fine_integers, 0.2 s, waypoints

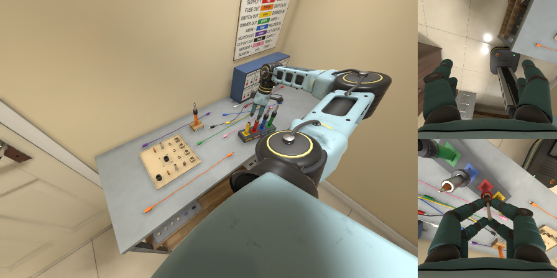R 260 -658 145, 1 6 -100, -27 96 6, 6, tips 19 -11 129, 19 12 131, -19 4 128, -19 -5 128. L 391 268 328, 0 0 -100, 0 -100 0, 112, tips 19 66 131, 19 -66 131, -19 -66 131, -19 66 131. Base. Head -52 50. Camera 100 -62 619, 40 -51 -76, -78 -62 0
26026,-65797,14471,-4223,30932,956,647,1862,-1058,12937,1857,1209,13055,-1857,425,12786,-1857,-531,12780,39065,26826,32764,-31414,-13,37,11170,1856,6610,13104,1857,-6610,13103,-1857,-6610,13103,-1857,6612,13102,0,0,0,-9011,8644

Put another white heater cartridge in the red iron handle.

26059,-65797,14073,-4223,30938,945,0,1862,1246,11686,1857,-2691,10055,-1857,-2572,10486,-1857,2465,10481,39064,26825,32762,-31419,-12,44,11170,1856,6610,13104,1857,-6610,13103,-1857,-6610,13103,-1857,6613,13102,-2,-12,0,-8990,8646
